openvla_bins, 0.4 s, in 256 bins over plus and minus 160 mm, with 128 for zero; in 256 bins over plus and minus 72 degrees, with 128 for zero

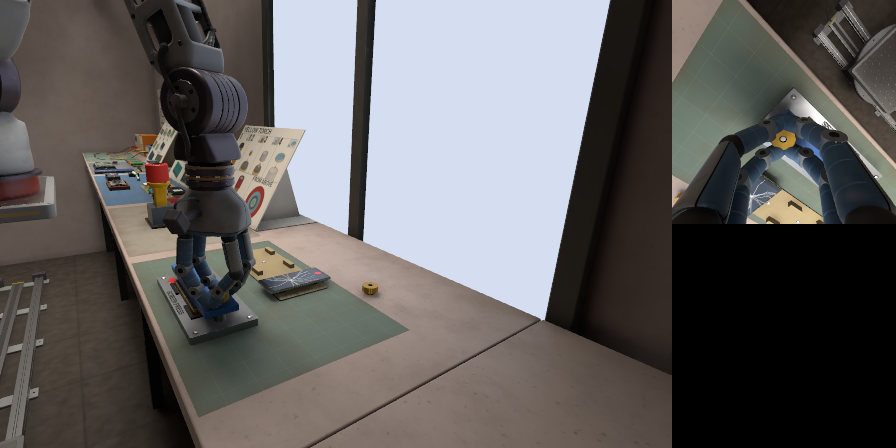R -166 95 516, -3 96 27, -98 -7 16, 0, tips 19 -3 145, 18 3 145, -18 6 146, -18 -6 146. Base. Camera 290, 3 -96 -27

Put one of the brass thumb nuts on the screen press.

128 128 128 129 89 117 45 128 117 130 128 140 130 128 139 131 128 117 131 128 128 128
